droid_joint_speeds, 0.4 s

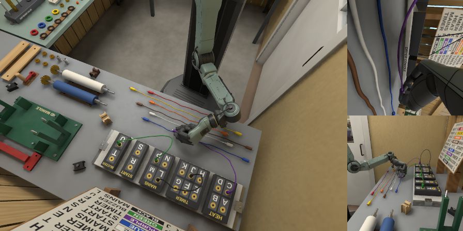R joints -46 8 96 -68 -93 8, 533 144 43, 13 -85 -50, 99 12 6, 1, tips 19 41 148, 22 69 149, 8 53 77, -14 51 69. Torso joints 606. Base. Camera 789 249 852, -36 -19 -91, -50 86 2

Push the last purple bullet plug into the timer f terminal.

[0.07, 0.20, -0.34, -0.40, 0.35, 0.57, 1.00, 0.000, 0.000, 0.000, 0.000, 0.000, 0.000, 0.000, 0.000, 0.000, 0.000, 0.000, 0.000, 0.000, 0.000, 0.000, 0.000]
